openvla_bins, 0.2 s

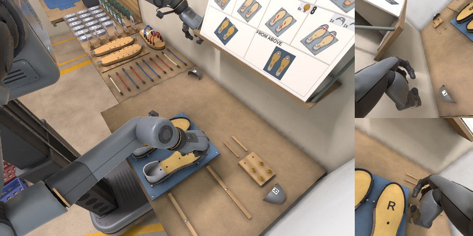R 56 110 636, 6 60 80, 96 -25 12, 8, tips 17 29 107, 26 64 109, 6 43 75, -13 40 67. L 82 -351 854, 21 46 86, -79 -43 43, 12, tips 17 -26 107, 26 -66 109, 6 -44 75, -13 -40 66. Base. Camera 1529, -6 -60 -79

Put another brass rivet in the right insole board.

163 137 120 129 133 136 22 128 128 128 128 128 128 128 128 128 128 128 128 128 128 128 128 128 128 33 128 128 128 128 128 128 128 128 128 128 128 128 128 128 128
